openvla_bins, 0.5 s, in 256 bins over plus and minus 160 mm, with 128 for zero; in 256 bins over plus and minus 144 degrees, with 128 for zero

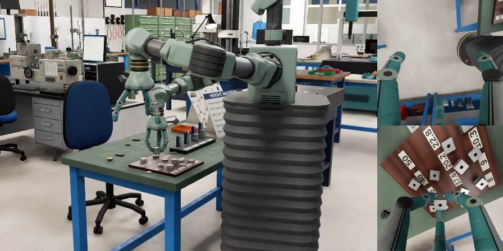R -138 101 1921, -1 98 22, -12 22 -97, 25, tips 0 -20 146, 18 10 146, -18 10 147. L -157 -30 1421, -1 98 22, 22 -21 95, 142, tips 0 82 147, 71 -41 147, -71 -41 147. Base. Camera 582, 1 -98 -22

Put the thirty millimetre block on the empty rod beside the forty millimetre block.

161 99 196 128 96 121 17 128 129 128 127 128 128 129 127 126 128 128 128 128 128 128 255 128 128 128 128 128 128 128 128 128 128 128 128
